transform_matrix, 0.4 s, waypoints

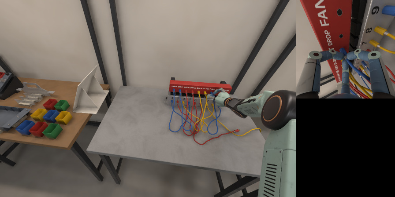R 763 -126 1030, 88 26 -39, -47 48 -75, 9, tips 0 -14 131, 11 5 132, -10 6 132. Base. Camera 54 222 1566, 75 11 -66, 14 -99 0
matrix: 0.008 -0.466 0.885 0.763 -0.840 0.477 0.259 -0.126 -0.542 -0.745 -0.388 1.030; gripper: 0.009; thumb: 0.000 -0.014 0.131; index: 0.011 0.005 0.132; middle: -0.010 0.006 0.132
base: 0.000 0.000 0.000

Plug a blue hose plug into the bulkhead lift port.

matrix: 0.010 -0.467 0.884 0.760 -0.840 0.475 0.260 -0.125 -0.542 -0.746 -0.388 1.030; gripper: 0.000; thumb: 0.000 -0.010 0.129; index: 0.004 0.003 0.128; middle: -0.004 0.003 0.128
